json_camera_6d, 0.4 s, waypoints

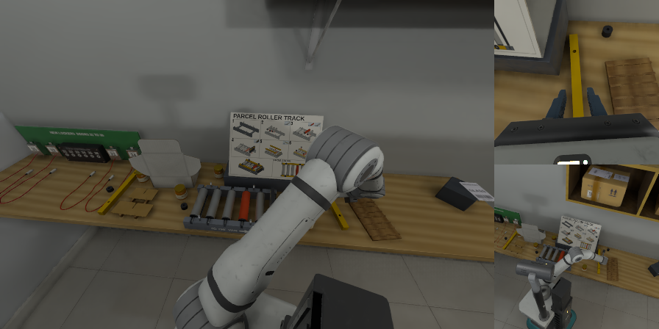R 396 129 825, -5 26 96, 100 -5 6, 37. Base. Head -70 39. Camera 698, 0 -78 -63
{"arm": {"position": [0.396, 0.129, 0.825], "rotation": [-0.068, -0.965, 0.255, 0.997, -0.053, 0.064], "gripper": 0.037}, "base": [0.000, 0.000, 0.000], "head": [-1.226, 0.677]}

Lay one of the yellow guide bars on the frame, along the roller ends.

{"arm": {"position": [0.392, 0.148, 0.897], "rotation": [-0.061, -0.965, 0.255, 0.997, -0.048, 0.057], "gripper": 0.037}, "base": [0.000, 0.000, 0.000], "head": [-1.224, 0.677]}
